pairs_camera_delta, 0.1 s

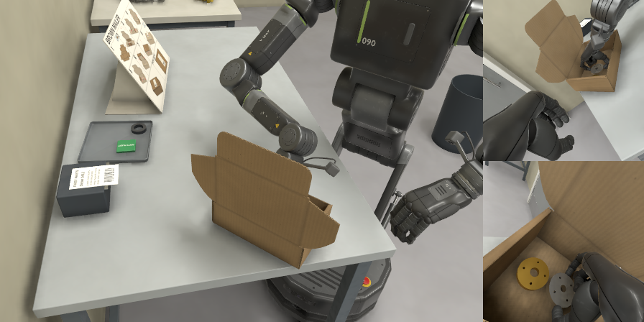R 81 159 961, -4 76 65, -55 53 -65, 35, tips 15 13 112, 15 81 114, 6 45 63, -10 43 56, -22 41 51. L 343 139 804, -15 76 63, 97 -2 25, 21, tips 15 -29 124, 21 -65 125, 4 -65 125, -12 -66 121, -27 -68 109. Base. Camera 1551, 4 -76 -65

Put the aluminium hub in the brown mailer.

R: position x=+0 y=-11 z=-9 rotation rx=+0.1 ry=+0.0 rz=+0.1 grip=+3 thumb thumb_x=-1 thumb_y=-2 thumb_z=+6 index index_x=+0 index_y=+3 index_z=+5 middle middle_x=+0 middle_y=+0 middle_z=+0 ring ring_x=+0 ring_y=-1 ring_z=+0 little little_x=+1 little_y=-1 little_z=+1 | L: position x=+0 y=+0 z=+0 rotation rx=-0.1 ry=+0.0 rz=+0.0 grip=+1 thumb thumb_x=+0 thumb_y=+0 thumb_z=+0 index index_x=+0 index_y=+0 index_z=+0 middle middle_x=+0 middle_y=-1 middle_z=+0 little little_x=+0 little_y=+1 little_z=+0 | base forward=+0 left=+0 turn_left=+0.0
